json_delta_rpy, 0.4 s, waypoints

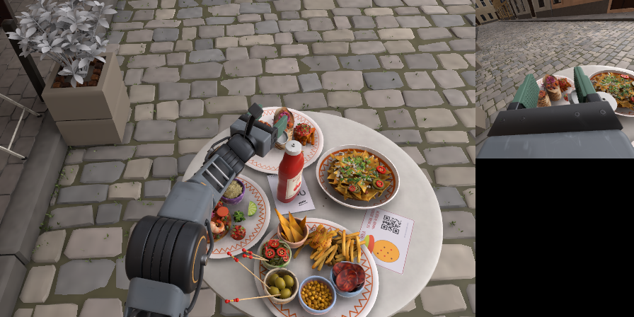R 748 -253 244, 79 -62 -3, -62 -79 1, 62. Camera 37 -166 910, 66 0 -75, -4 -100 -3

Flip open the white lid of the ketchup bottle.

{"arm": {"position": {"x": -52.1, "y": 9.4, "z": 21.4}, "rotation": {"roll": 0.1, "pitch": 0.1, "yaw": 0.0}, "grip": 1.00}}
